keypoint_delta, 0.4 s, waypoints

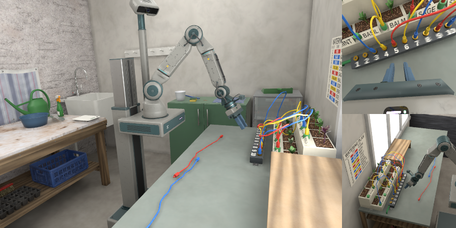R 384 376 1190, 47 84 -27, -61 9 -79, 24. Base. Camera 472, -1 23 97, 100 6 0

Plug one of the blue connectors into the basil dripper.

R440489409475517539456532563 B500500500
